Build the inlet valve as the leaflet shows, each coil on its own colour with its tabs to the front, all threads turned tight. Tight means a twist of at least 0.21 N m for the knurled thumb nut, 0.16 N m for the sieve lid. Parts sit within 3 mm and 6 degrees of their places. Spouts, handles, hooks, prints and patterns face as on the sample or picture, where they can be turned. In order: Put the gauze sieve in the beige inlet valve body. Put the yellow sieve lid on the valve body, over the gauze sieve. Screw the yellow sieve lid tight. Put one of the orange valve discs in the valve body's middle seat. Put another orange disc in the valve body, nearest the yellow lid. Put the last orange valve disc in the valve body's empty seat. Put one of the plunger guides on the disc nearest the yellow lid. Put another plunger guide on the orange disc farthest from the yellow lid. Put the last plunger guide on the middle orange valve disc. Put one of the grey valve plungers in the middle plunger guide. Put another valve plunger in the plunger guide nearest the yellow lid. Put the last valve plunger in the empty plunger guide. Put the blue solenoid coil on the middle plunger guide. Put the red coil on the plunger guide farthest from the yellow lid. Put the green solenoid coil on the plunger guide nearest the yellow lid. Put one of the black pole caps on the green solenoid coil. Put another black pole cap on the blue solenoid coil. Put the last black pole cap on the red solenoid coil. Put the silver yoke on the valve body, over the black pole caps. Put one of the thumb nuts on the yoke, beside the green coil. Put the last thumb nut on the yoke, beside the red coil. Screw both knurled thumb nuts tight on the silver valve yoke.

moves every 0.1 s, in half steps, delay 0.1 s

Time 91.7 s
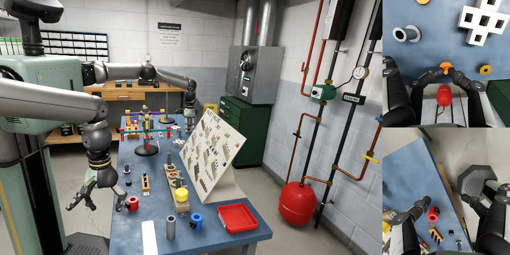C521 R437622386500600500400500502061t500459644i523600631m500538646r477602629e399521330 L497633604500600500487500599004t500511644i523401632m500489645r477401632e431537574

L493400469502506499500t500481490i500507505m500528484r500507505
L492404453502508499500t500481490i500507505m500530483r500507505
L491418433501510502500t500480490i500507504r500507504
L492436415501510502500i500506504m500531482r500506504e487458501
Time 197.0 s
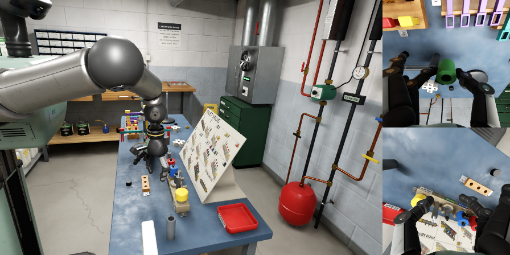C521 R470613419499600500427500569051t500465645i523602629m500534647r477602629e463512351 L424613622514599502486500599030t500526644i523418643m500478646r477414642e359530573

R477510396 L577460435500520500500m500516494
R477510396 L571456432500522500500t500490497m500515495
R478510398 L565454431500524500500e549468484
R479512400499502498500 L560452427501528502500t500491498m500514496e551460480
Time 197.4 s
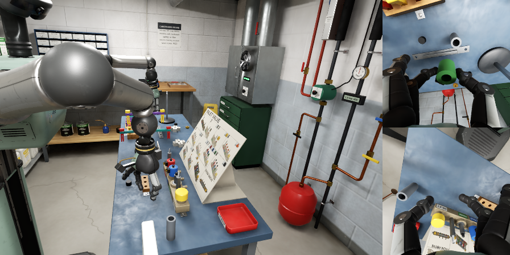C521 R466616396500600500428500569051t500465645i523602629m500534647r477602629e455515329 L442605608513599500501499600030t500526644i523423645m500478646r477414642e370525570

R482516403 L558448423501530502500e549454476
R485524424500500500500 L550446421501532502500e542458476
R488530451 L547444421500536500500t500491498m500513496e538456474
R494520475 L544446420500538500500t500492498m500512496e540452470
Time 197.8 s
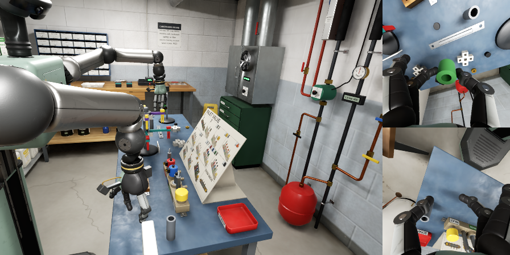C521 R462619377500600500428500570051t500465645i523602629m500534647r477602629e442522311 L455594592512599498524499597031t500526645i523423645m500478646r477414642e378516566

L540446418501540502500e541454467
R498500501 L535446417501542502500t500493498m500511497e536450463
L533446413500544500500m500510497e533452463
L529452411502546499500e533458463
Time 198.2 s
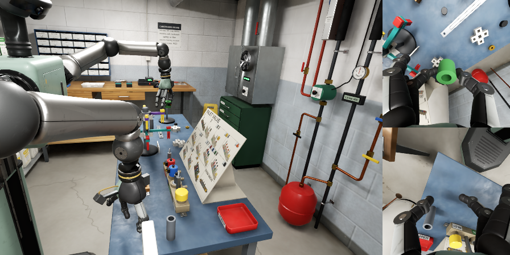C521 R462622374500600500428500570051t500465645i523602629m500534647r477602629e440524309 L466582571510599496556498583031t500526645i523423645m500477646r477414642e387503557

L529458404503548501500t500494498e536456456
L528466402503550501500e537460453
L527474400502550499500e536468456
L524484400500550500500t500493498
